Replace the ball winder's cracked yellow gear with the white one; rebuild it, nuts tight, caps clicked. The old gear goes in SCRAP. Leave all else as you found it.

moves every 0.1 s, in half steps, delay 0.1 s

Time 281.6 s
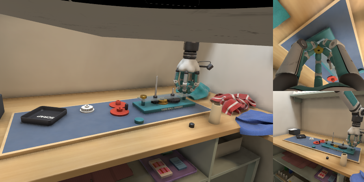C516 R561550450500600500420500440021t500482647i517494647m511515646r488515646l483494647e552436362

R500496496500414500500
R500496496502454500500
hold
R500496496500498500500
hold
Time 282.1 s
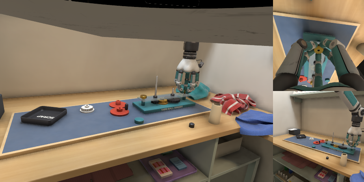C516 R561550450500600501468501405021t500482647i517494647m511515646r488515646l483494647e552435362

hold
R500496496500502502500t500506497i492503496m496494496r506494496l508502496
R500496496500504502500t500501500i499500500m500499500r501499500l501500500
R500498496500506500500t500499500i501500500m500501500r500501500l499500500
R500498498500512500500r500501500
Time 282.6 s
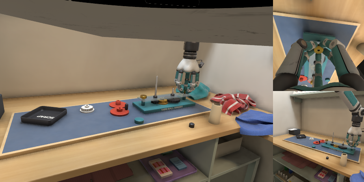C516 R561550450500600500467500406022t500482647i518494647m511515646r488516647l483494647e552435362

R500498498500548500500t500499499i501500499m500501499r500501499l500500499
R502498498500584500500r499501499l499499499
R502498498500602500500t500496500i504500500m503504500r497503500l496498500
R502498498500606500500t500495500i505499499m504505500l494498499
R500498498500608500500i504499500m503504500l496499500
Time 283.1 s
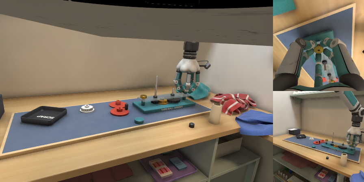C516 R561550450500600500424500435027t500479647i520493647m513518646r487518646l480493647e552435362

R500498498500608500500m501501500l498500500
R500498496500608500500
R502498496500606500500
R502498498500606500500
R502498498500606502500
